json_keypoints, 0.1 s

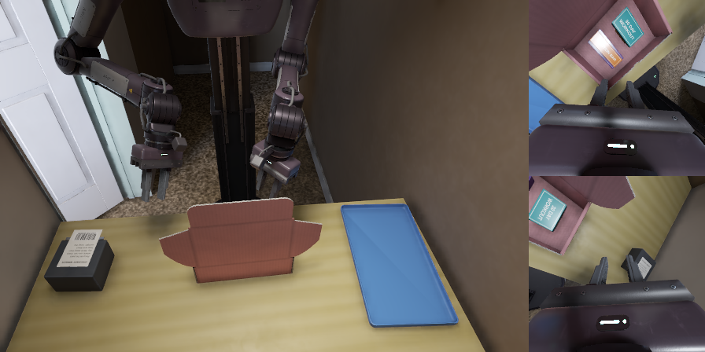R 425 -209 221, 48 -22 -85, 53 -70 48, 33. L 416 67 201, 0 -18 -98, -72 -68 12, 33. Base. Camera 1013 -12 824, -72 9 -69, 11 99 1
{"right": {"points": [367.1, -182.9, 322.8, 411.2, -191.0, 208.5, 439.0, -227.7, 233.9]}, "left": {"points": [415.4, 88.8, 318.7, 396.6, 48.9, 204.0, 434.6, 85.1, 197.4]}, "base": [0.0, 0.0, 0.000]}

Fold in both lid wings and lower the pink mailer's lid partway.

{"right": {"points": [386.3, -181.7, 334.2, 424.8, -187.0, 217.7, 458.8, -218.8, 242.2]}, "left": {"points": [431.0, 104.4, 332.2, 410.6, 70.9, 215.7, 453.2, 101.8, 211.3]}}
